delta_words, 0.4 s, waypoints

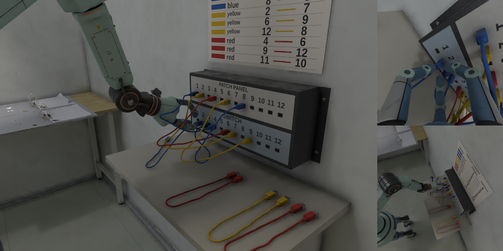R 1 287 856, 71 48 52, 71 -44 -56, 23, tips 0 -19 147, 17 9 147, -17 10 147. Base. Camera 414, -1 34 94, 100 3 0

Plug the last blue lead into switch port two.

R right 5 down 6 away 6 tipaway 1 tipright 2 open 1t500500500i499500500m500500500 B500500500
